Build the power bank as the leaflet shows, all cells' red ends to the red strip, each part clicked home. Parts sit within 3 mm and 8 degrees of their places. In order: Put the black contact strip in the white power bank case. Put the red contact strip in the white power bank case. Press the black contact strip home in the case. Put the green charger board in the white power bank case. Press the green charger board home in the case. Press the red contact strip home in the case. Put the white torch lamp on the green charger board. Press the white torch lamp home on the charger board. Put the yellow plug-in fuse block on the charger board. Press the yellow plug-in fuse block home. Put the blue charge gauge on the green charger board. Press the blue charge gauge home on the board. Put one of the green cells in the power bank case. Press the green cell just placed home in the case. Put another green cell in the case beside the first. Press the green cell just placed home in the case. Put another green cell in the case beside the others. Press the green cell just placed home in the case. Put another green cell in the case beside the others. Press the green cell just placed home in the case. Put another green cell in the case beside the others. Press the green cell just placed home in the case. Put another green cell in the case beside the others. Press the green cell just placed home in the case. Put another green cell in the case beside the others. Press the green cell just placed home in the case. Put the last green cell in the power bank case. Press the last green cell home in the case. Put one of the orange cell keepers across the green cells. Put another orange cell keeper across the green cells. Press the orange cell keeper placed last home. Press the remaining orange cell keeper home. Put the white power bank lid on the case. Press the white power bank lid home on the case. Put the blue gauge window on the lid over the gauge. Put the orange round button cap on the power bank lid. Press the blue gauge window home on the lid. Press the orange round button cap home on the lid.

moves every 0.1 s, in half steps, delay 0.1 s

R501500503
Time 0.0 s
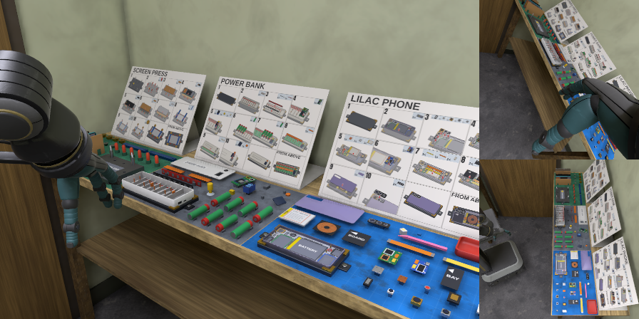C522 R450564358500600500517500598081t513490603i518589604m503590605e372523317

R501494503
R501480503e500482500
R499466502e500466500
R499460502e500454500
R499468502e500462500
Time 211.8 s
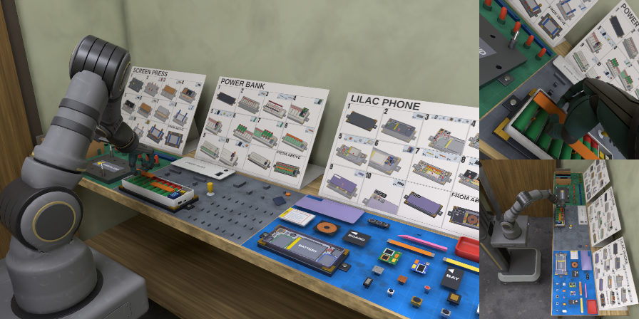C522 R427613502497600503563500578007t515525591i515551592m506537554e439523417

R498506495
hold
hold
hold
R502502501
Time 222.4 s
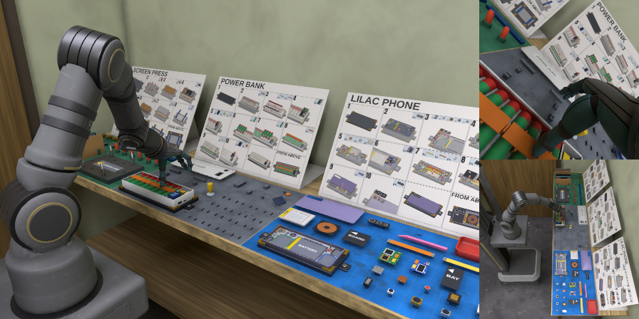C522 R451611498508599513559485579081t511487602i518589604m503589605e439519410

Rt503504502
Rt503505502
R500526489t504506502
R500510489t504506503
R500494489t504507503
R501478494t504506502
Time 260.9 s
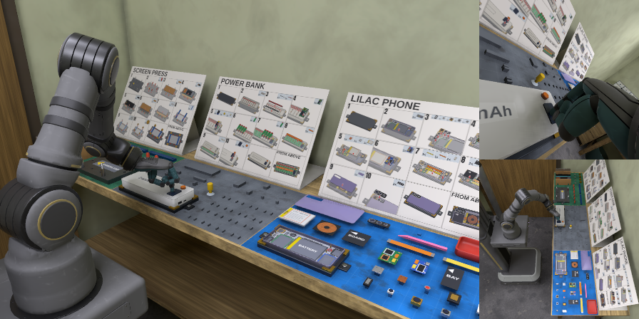C522 R452612476532595503595468504000t518537567i514540605m505537563e434522418

hold
Ri500501500
R505522498
R504502500
R506482502
R517474516
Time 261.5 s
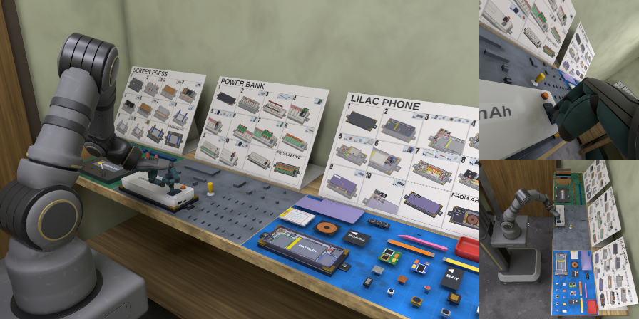C522 R452611476531595502595468504000t518537567i515539604m505537563e434522418

R528474531
R531490535i500502501
R526504531i500501501
R516514520
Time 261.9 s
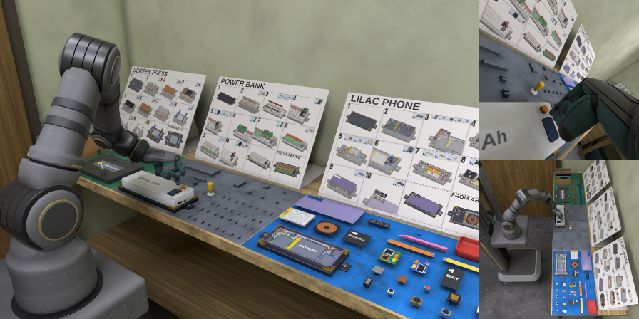C522 R456608481531595501595469504000t518537567i515539604m505537563e435522418

R509518510
R503518503
R502518501
R501524498
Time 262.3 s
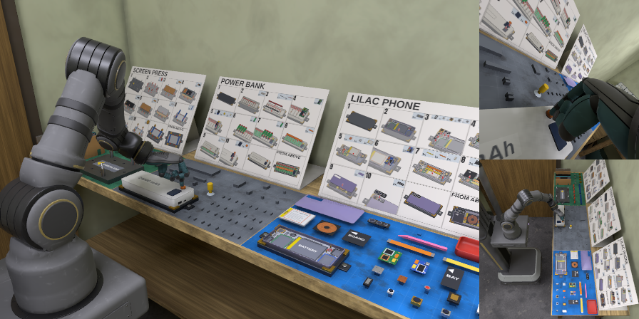C522 R458610482531595502595469504000t518537567i515540605m505537563e436524420

R503528499
R503528499
hold
Ri500499500
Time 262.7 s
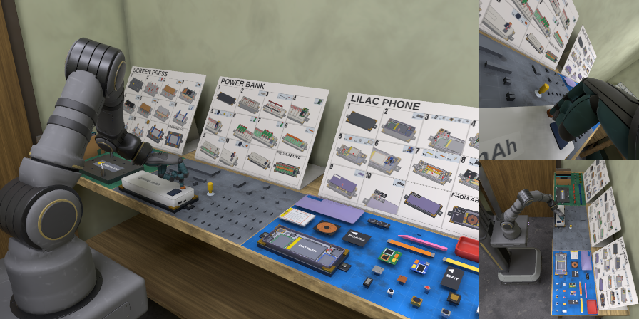C522 R457611483532595503595468504000t518537567i515541605m505537563e436524421

hold
Ri500498499
hold
R505516498i499500500
R503498497
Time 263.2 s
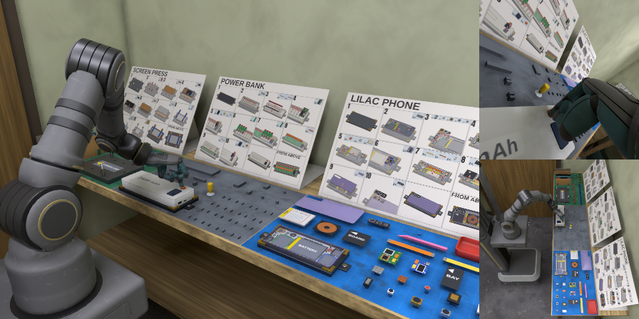C522 R457611483532595503595468504000t518537567i515540604m505537563e436525421

R499482491
R495472481i500499500
R486470470
R481478462i499500500
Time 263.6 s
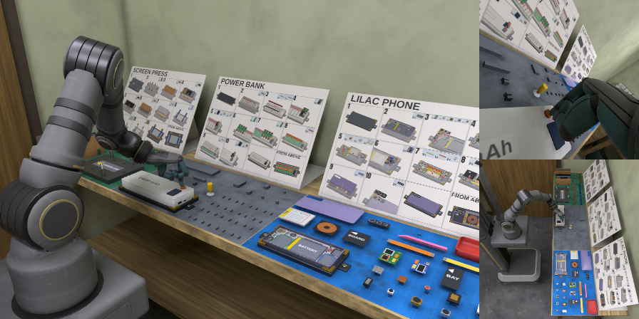C522 R457609481531595502595469504000t518537567i514540605m505537563e435523419

R485488463i500501500
hold
hold
hold
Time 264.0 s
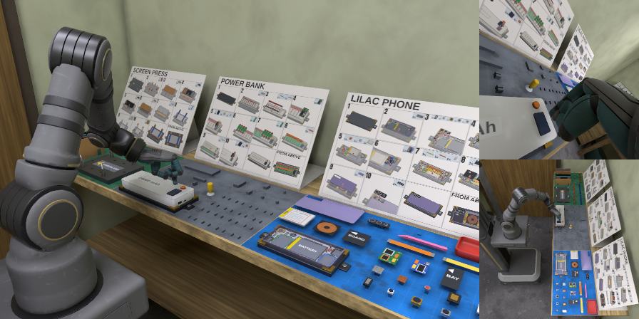C522 R455606476531595502595469504000t518537567i515539604m505537563e432519414

Ri500501501
hold
R502494496499496502500
R508470482497478512500i500501500
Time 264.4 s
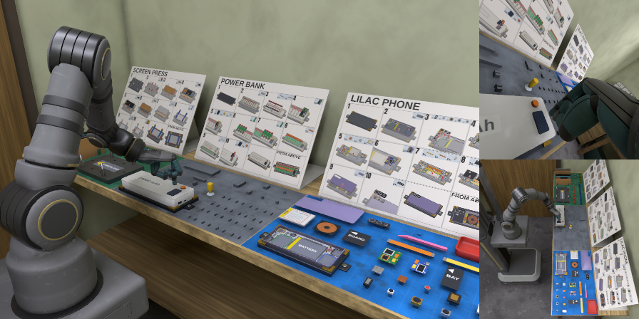C522 R454606476531595502595469504000t518537567i515539604m505537563e432519414

R514444462494456524500
R518426447490440533500
R518422442488434534500
R517420449489434530500
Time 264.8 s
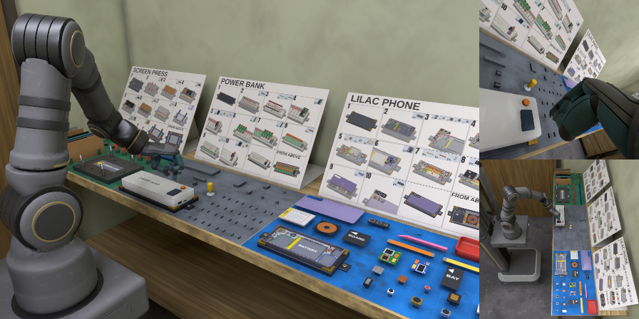C522 R456599471519598503595481524000t518537567i515540604m505537563e423511397

R517420459491438527500
R514436473493450521500
R508464486
R502486494
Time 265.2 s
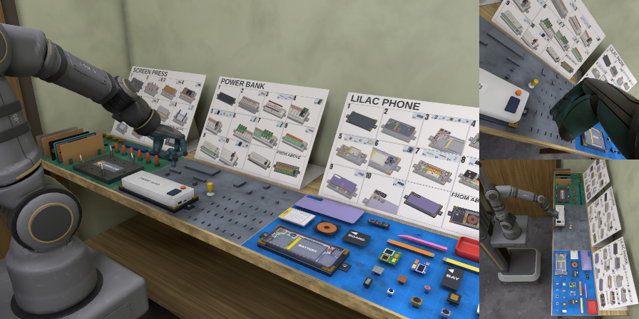C522 R458587463502600501583498556000t518537567i515540604m505537563e408511379

hold
R500500500
hold
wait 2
R502502501
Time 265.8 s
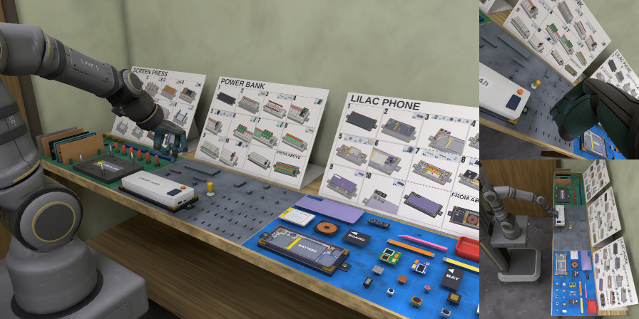C522 R458585462500600500580500561000t518537567i515540604m505537563e408511377

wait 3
Ri499501501
Rt500500508i499509503m500500504
Rt498491527i499525504m499505521
Rt496470536i501539501m498526538
Rt495455526i503538497m498548535
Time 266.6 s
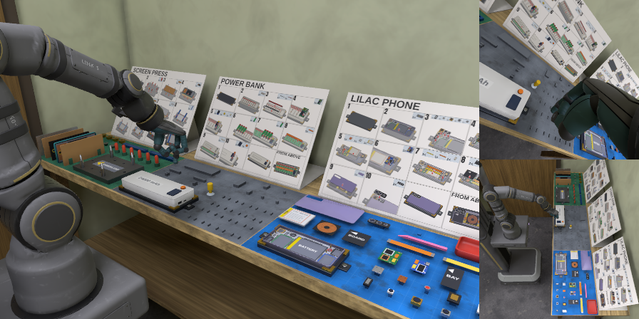C522 R458585462500600500580500561000t517537578i514551607m505537570e408511377

Rt497463511i504525496m499543521
Rt499478500i503512497m501527504
Rt500491498m501513499
Rt500496499
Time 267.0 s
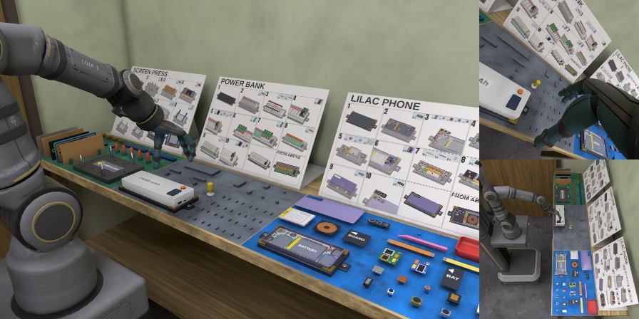C522 R458585462500600500580500561079t513493604i517587605m503583606e408511377

hold
hold
hold
hold
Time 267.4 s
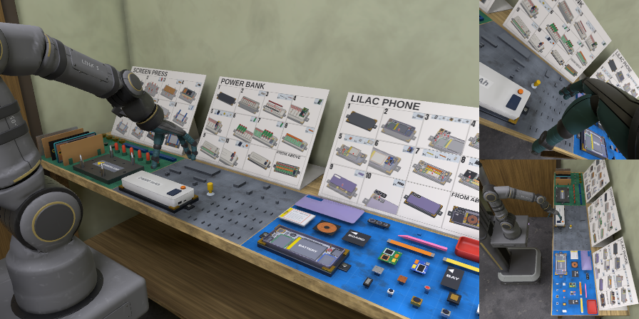C522 R458585462500600500580500561081t513490603i518589604m504590605e408511377

hold
hold
hold
hold
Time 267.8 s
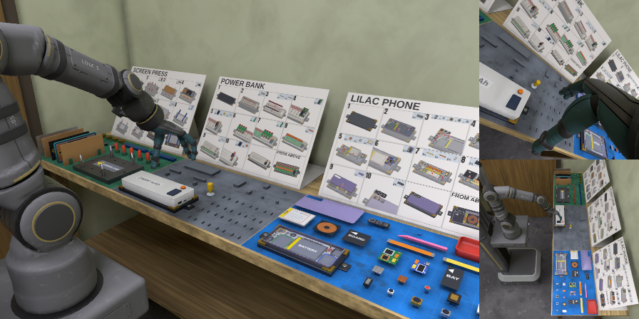C522 R458585462500600500580500561081t513489603i518589604m504590605e408511377

hold
hold
hold
hold
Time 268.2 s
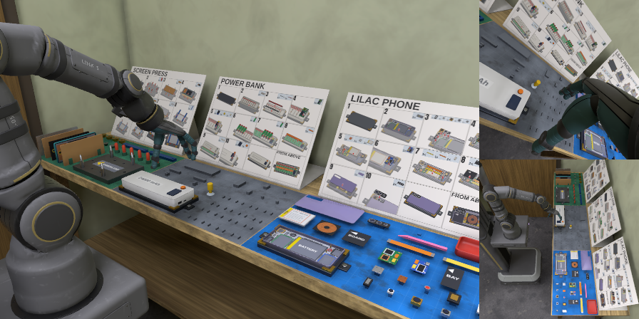C522 R458585462500600500580500561081t513489603i518589604m504590605e408511377

done
